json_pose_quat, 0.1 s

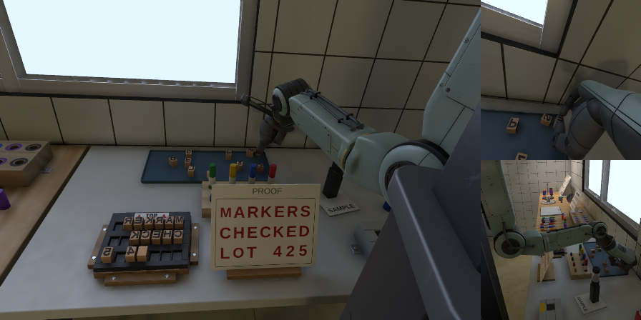R 513 271 37, 3 26 -97, 100 -9 0, 7, tips 22 38 129, 24 73 131, 8 53 76, -13 50 68. Base. Camera -239 199 470, 83 14 -54, 22 -97 8
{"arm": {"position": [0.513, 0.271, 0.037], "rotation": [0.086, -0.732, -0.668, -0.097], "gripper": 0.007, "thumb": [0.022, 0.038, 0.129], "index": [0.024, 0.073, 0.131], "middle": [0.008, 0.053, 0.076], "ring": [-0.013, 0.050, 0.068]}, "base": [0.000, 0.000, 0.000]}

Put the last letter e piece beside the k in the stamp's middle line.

{"arm": {"position": [0.489, 0.301, 0.061], "rotation": [0.092, -0.724, -0.677, -0.095], "gripper": 0.000, "thumb": [0.023, 0.044, 0.127], "index": [0.025, 0.067, 0.129], "ring": [-0.013, 0.052, 0.068]}}
